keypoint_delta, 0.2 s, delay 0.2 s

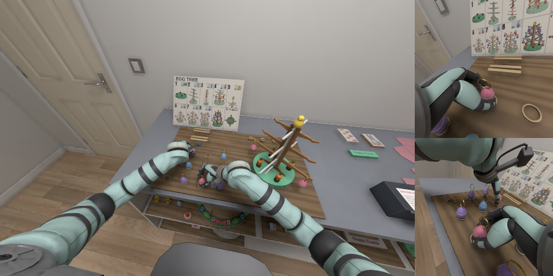R -28 540 290, -47 87 -16, -33 0 95, 22, tips 13 21 104, 21 55 105, 6 56 105. L -84 539 457, 42 86 28, 56 0 -83, 24, tips 13 -21 104, 20 -57 105, 6 -57 105. Base. Head 10 41. Camera 583, -1 70 71, 100 1 0

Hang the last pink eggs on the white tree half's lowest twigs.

R525423534502507527518508501t501505499i500497499m500498499 L459434498518488481546492463t500497499i500502501m500501500 B500500500
